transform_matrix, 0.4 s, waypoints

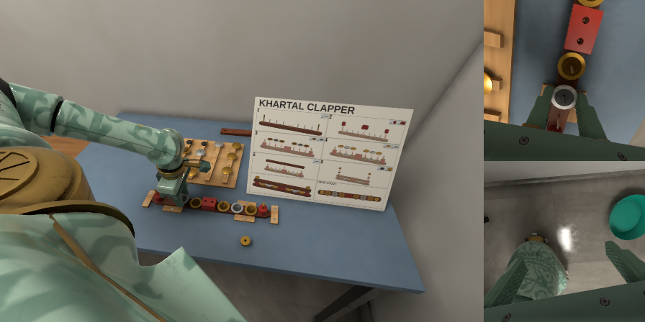R 47 -493 764, -1 0 -100, -72 -69 1, 110. L 269 444 856, 0 1 -100, -83 -56 -1, 33. Base. Head 43 46. Camera 116 55 1399, 51 48 -72, 68 -73 0
right matrix: 0.692 -0.722 -0.010 0.047 -0.722 -0.692 0.002 -0.493 -0.008 0.006 -1.000 0.764; gripper: 0.110
left matrix: 0.562 -0.827 0.002 0.269 -0.827 -0.562 0.008 0.444 -0.005 -0.006 -1.000 0.856; gripper: 0.033
base: 0.000 0.000 0.000
head: 0.752 0.798

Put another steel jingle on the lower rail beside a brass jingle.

left matrix: 0.562 -0.827 0.004 0.268 -0.827 -0.562 0.008 0.444 -0.004 -0.007 -1.000 0.844; gripper: 0.000
head: 0.750 0.798
